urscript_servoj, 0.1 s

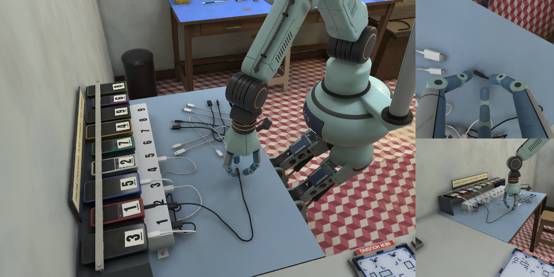R joints -32 30 94 -8 47 -47, 430 277 34, 0 0 -100, 11 99 0, 31, tips 0 -34 147, 15 9 147, -16 9 148. Torso joints 203. Base. Camera 659 833 672, -18 -73 -66, -97 24 0
servoj([-0.5541, 0.5263, 1.6437, -0.1338, 0.8238, -0.8273])
rq_move(199)
set_thumb([0.000, -0.034, 0.147])
set_index([0.015, 0.009, 0.147])
set_middle([-0.016, 0.009, 0.148])
set_torso([0.203])
set_base([0.000, 0.000, 0.0000])

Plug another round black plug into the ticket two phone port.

rq_move(211)
set_index([0.011, 0.006, 0.146])
set_middle([-0.012, 0.007, 0.146])
set_base([0.000, 0.000, -0.0002])
